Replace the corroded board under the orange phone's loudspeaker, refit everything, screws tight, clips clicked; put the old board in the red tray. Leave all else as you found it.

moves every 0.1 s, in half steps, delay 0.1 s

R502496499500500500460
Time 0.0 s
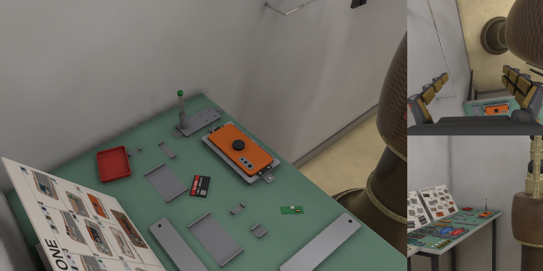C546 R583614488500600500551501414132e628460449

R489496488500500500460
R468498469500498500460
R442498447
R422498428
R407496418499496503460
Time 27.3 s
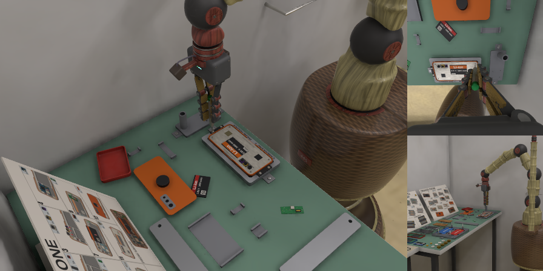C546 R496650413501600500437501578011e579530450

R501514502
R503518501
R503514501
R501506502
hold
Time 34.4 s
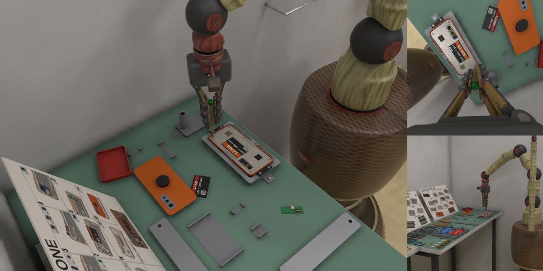C546 R495654414500600500403500476010e578531449

R498500501499382498500
R500500500500382500500
R500500500498382501500
R501500502498382501500
R501500502497382499500
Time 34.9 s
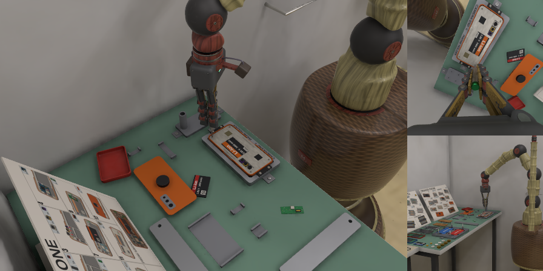C546 R495654413500600500474500404010e577531449

R500500500500382500500
R502500499500382500500
R503500501498382501500
R503500501498382501500
R503500501498380501500
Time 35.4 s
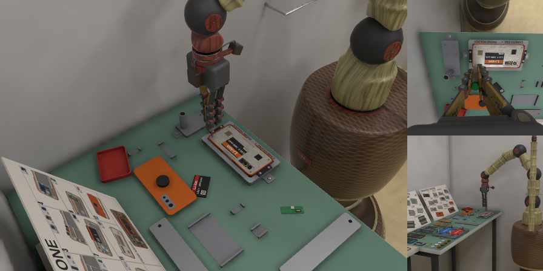C546 R495654413500600500573500431010e577531449

R503500501500380500500
R503500501500382500500
R504500503498382501500
R504500503498382501500
R502500504498382501500
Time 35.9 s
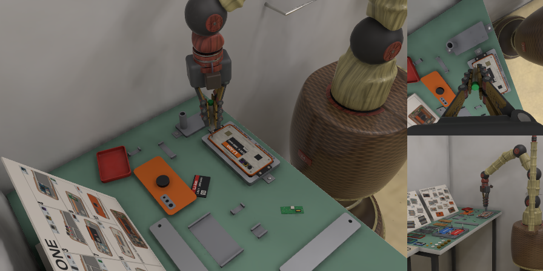C546 R495654413501600500595500533010e577531449

R502500504500382500500
R502500504498382501500
R502500504498382501500
R502500504498390501500
R501500502500430500500
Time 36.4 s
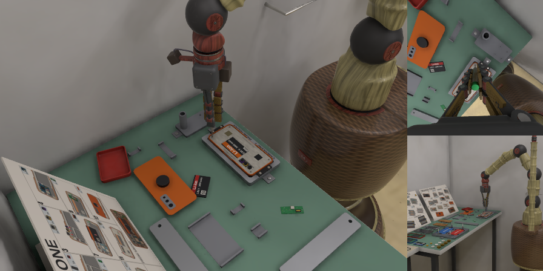C546 R496654413501600500516500599010e578531449

R501500502500472500500
hold
hold
R501494502
R501488502498508501500
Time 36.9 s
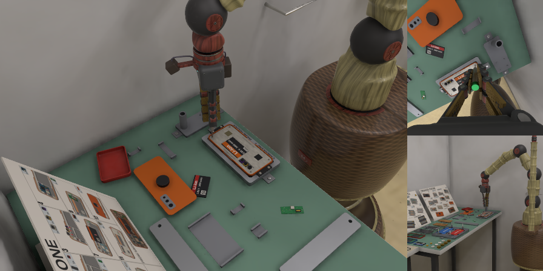C546 R496654413501600500484500599010e577531449

R500488500500548500500
R501492502500592500500
R500496500503612501500
R500496500503616501500
R500496500500616500500
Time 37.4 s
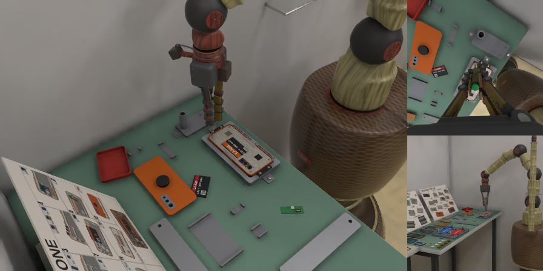C546 R495652413501600500549500587010e578531449

R498498501500616500500
R499498503500616500500
R499498503503616501500
R499496503503616501500
R501496502500616500500
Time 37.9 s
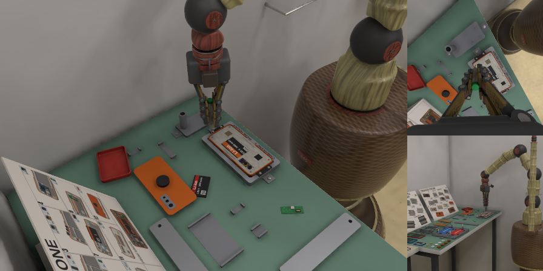C546 R495652413500600500600500498010e578531449

R499496503500618500500
R500496504500618500500
R499496503502616499500
R502498504502616499500
R502498504501616502500
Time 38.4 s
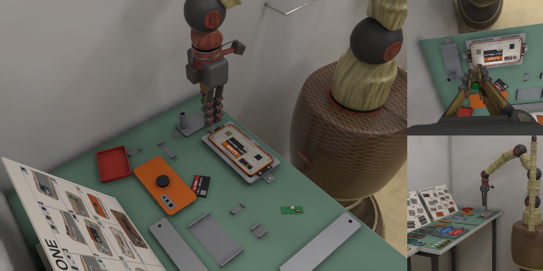C546 R494652413500600500545500411010e578531449

R502496504501616502500
R502496504500616500500
R502498504500616500500
R502498504500618500500
R504496503502618499500
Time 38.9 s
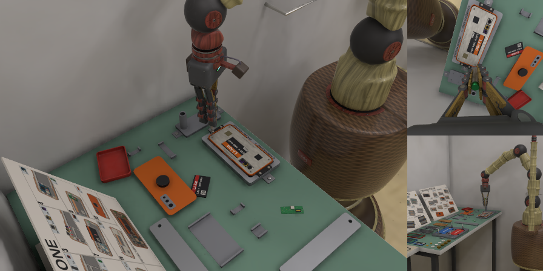C546 R495652414500600500442500418010e578531449

R504496503502616499500
R503498501501608502500
R503504501501568502500
R504510503500518500500
R504508503500456500500
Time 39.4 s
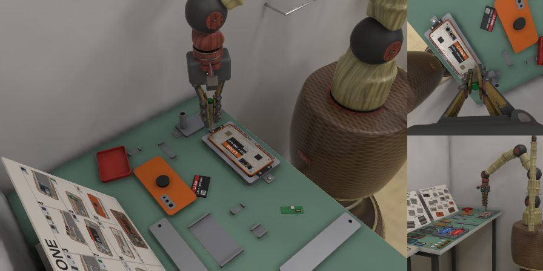C546 R495653414500600500401500489010e578531449

R501502502498408501500
R501500502500386500500
R498500501499382498500
R498500501499382498500
R501502502497382499500
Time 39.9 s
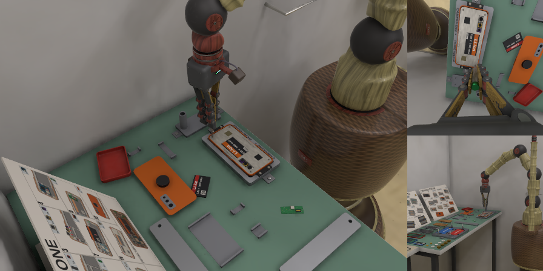C546 R495654413500600500444501417010e577531449

R501502502498382501500
R502502499498382501500
R502500499500382500500
R502500499500382500500
R503500501498380501500
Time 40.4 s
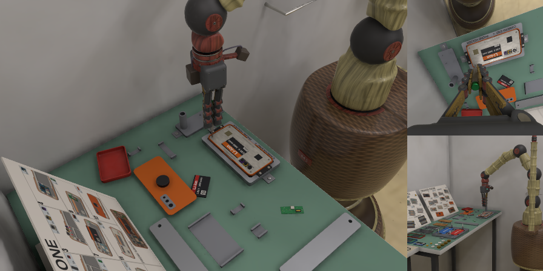C546 R495654413500600500547500412010e577531449

R503500501497380499500
R503500501497382499500
R503502501498382501500
R503500501498382501500
R503500501498382501500
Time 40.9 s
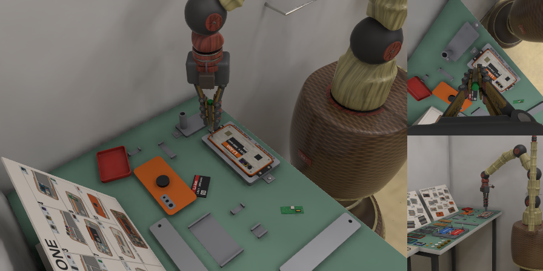C546 R495654413500600499600500501010e577531449

R503500501498382501500
R504500503498382501500
R504500503498382501500
R502500504498382501500
R502502504498380501500
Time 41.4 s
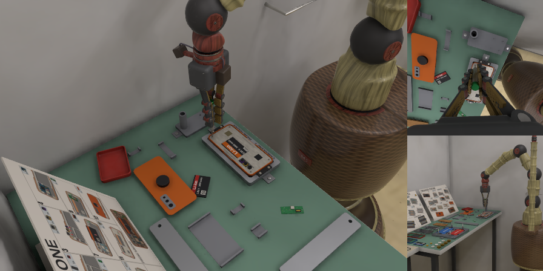C546 R496654413501600500547500588010e578531449

R502502504498388501500
R502502504500430500500
R501502502500474500500
hold
hold
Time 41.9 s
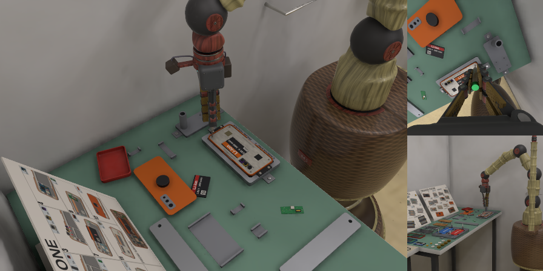C546 R496654413501600500485500599010e578531449

R501494502
R501488502498506501500
R500486500500548500500
R501492502500592500500
R500496500502612499500
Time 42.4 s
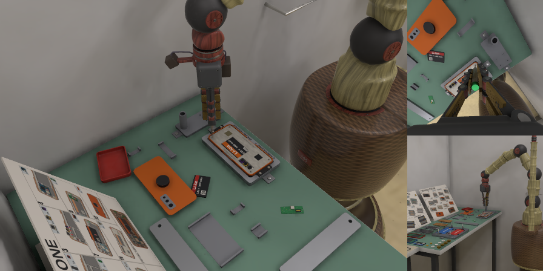C546 R495652413501600500509500600010e578531449

R500498500503616501500
R500496500503616501500
R501496502501616502500
R499496503500616500500
R499498503500616500500
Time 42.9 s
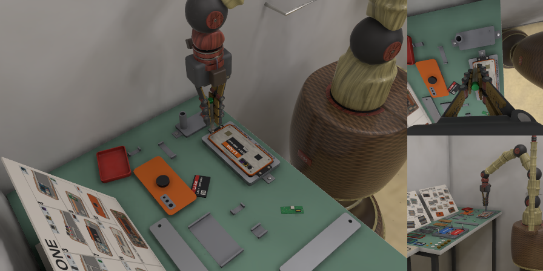C546 R495652413500600500592500540010e578531449

R498498501500616500500
R499498503502616499500
R499496503502616499500
R499496503501616502500
R500496504501616502500
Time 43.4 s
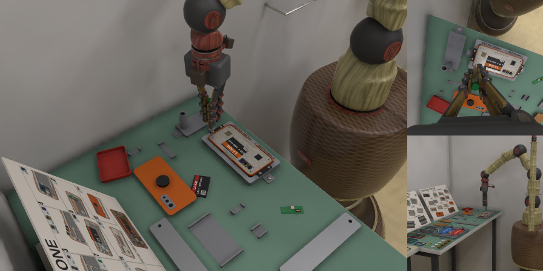C546 R494652413500600500578500438010e578531449

R502496504500618500500
R502498504500618500500
R502498504502616499500
R502498504502616499500
R502496504500616500500
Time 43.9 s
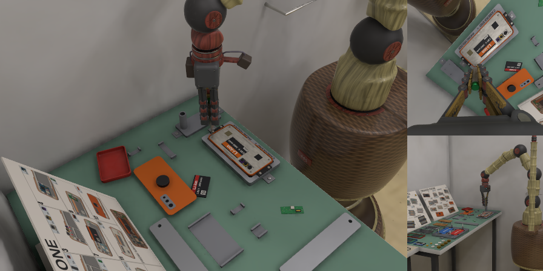C546 R495652413500600500482500402010e578531449

R504496503501616502500
R504496503501616502500
R503496501500616500500
R503498501500610500500
R504506503502570499500
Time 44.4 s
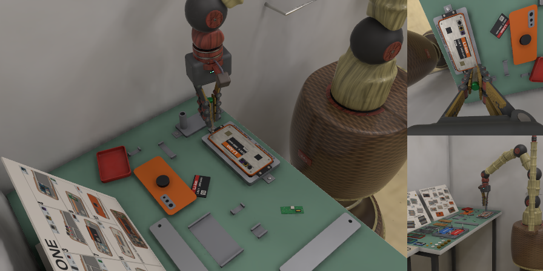C546 R495652413500600500405500469010e578531450

R504510503500518500500
R501508502500456500500
R501502502498408501500
R499502503498386501500
R499502503498382501500
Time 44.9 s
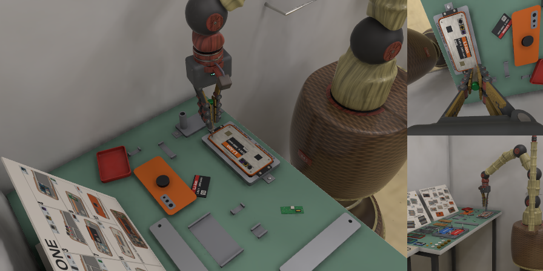C546 R495654414500600500415500448010e578531449

R500502500500382500500
R500502500500382500500
R500502500500380500500
R501502502497380499500
R501502502497382499500
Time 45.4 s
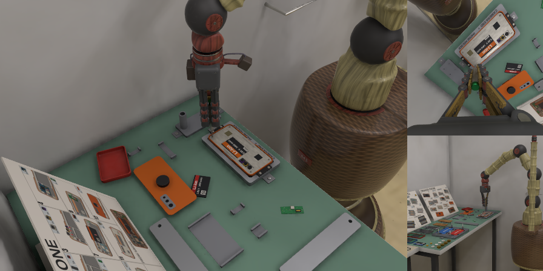C546 R495654413500600500506500400010e577531449

R501502502498382501500
R502502499498382501500
R502502499498382501500
R503502501498380501500
R503502501498380501500
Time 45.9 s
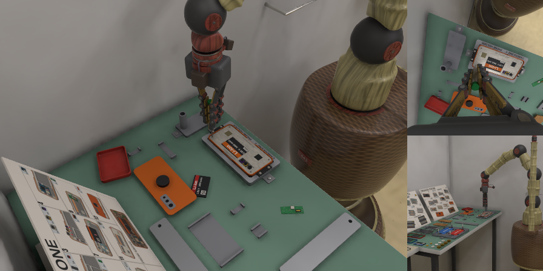C546 R495653413501600500591499458010e577531449

R503502501498382501500
R503502501498382501500
R504502503498382501500
R504502503498380501500
R504502503498380501500
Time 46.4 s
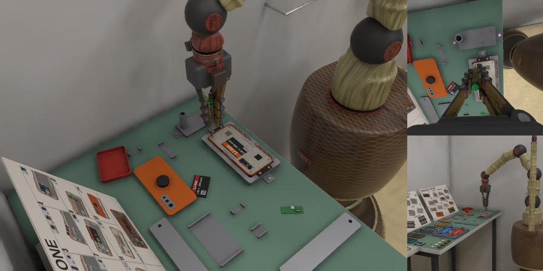C546 R495653413501600500580500561010e577531449

R504502503498382501500
R502502504498382501500
R502502504498388501500
R502502504500428500500
hold
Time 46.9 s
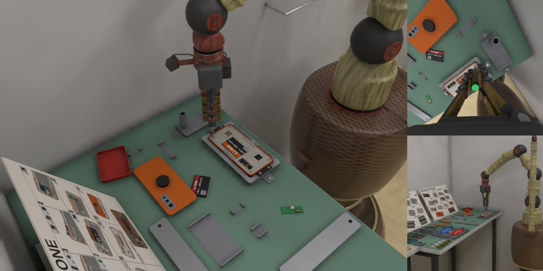C546 R496653413501600500489500599010e578531449

hold
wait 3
R501494502
R501488502500506500500
R500488500500546500500
R500492500500592500500
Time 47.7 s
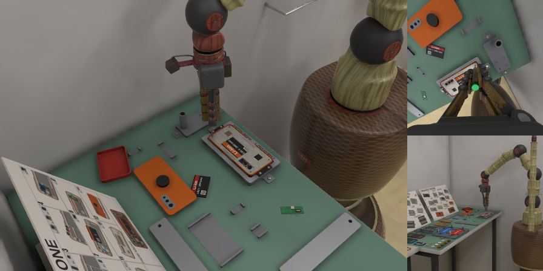C546 R495653413501600500487500599010e578531449

R500496500500612500500
R500496500500616500500
R501496502503616501500
R499496503503616501500
R498498501501616502500
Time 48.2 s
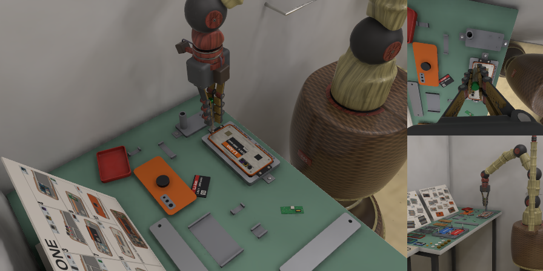C546 R495652413501600500574500567010e578531449

R498498501500616500500
R499498503500616500500
R499496503500618500500
R502496504502618499500
R502496504502616499500
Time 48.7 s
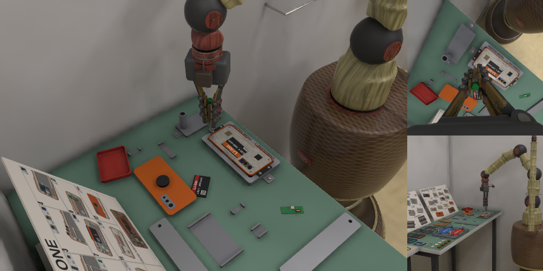C546 R495652413500600499594500466010e578531449

R499498503501616502500
R499498503501616502500
R502496504500616500500
R502496504500616500500
R502496504500616500500
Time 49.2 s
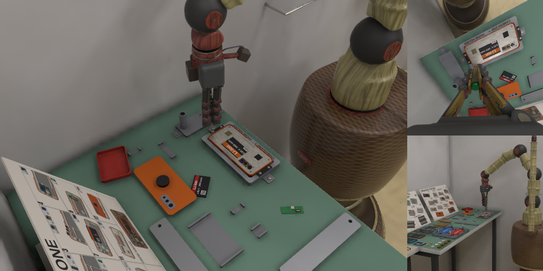C546 R495652413500600500514500401010e578531449

R502498504502616499500
R504498503502618499500
R504496503501618502500
R504496503501616502500
R504498503500608500500
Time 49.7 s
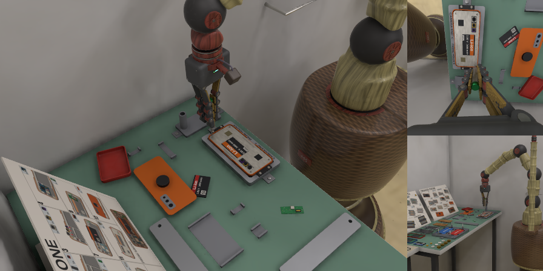C546 R495652413500600501419501442010e578531449

R504506503500568500500
R501510502500518500500
R501506502500456500500
R501502502498408501500
R501502502498386501500
